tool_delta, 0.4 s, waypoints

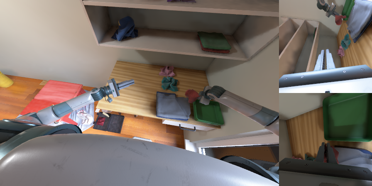R 513 708 394, 20 90 38, -38 43 -82, 9. L -53 540 433, 89 5 45, 7 97 -24, 8. Base. Head 10 58. Camera 1643, 0 85 53, 100 0 0

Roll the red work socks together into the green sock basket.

R527500505504503509498 L500500500500500500501 B500500500
